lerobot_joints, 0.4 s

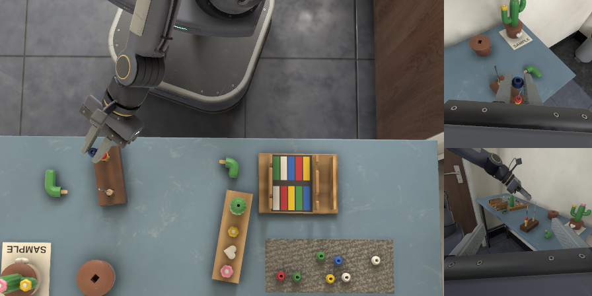R joints 92 12 48 102 50 97 50, 356 -317 276, 34 93 -11, 94 -33 11, 110. L joints -78 40 -71 109 71 20 118, 543 26 208, 72 -27 -64, -35 -94 0, 19. Torso joints 390. Base. Camera 604 321 1434, -12 -5 -99, -33 94 0
{"right_j1.pos": 91.8, "right_j2.pos": 11.8, "right_j3.pos": 48.2, "right_j4.pos": 102.4, "right_j5.pos": 50.5, "right_j6.pos": 97.4, "right_j7.pos": 49.9, "right_grip.pos": 100, "left_j1.pos": -78.2, "left_j2.pos": 40.3, "left_j3.pos": -71.3, "left_j4.pos": 108.7, "left_j5.pos": 71.4, "left_j6.pos": 20.4, "left_j7.pos": 118.0, "left_grip.pos": 17, "t1.pos": 390.3, "forward.pos": 0.0, "left.pos": 0.0, "turn_left.pos": 0.0}

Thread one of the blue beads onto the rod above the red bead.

{"right_j1.pos": 91.8, "right_j2.pos": 11.7, "right_j3.pos": 48.2, "right_j4.pos": 102.4, "right_j5.pos": 50.5, "right_j6.pos": 97.4, "right_j7.pos": 49.9, "right_grip.pos": 100, "left_j1.pos": -78.6, "left_j2.pos": 41.4, "left_j3.pos": -70.7, "left_j4.pos": 108.2, "left_j5.pos": 71.6, "left_j6.pos": 20.2, "left_j7.pos": 119.0, "left_grip.pos": 13, "t1.pos": 390.3, "forward.pos": 0.0, "left.pos": 0.0, "turn_left.pos": 0.0}
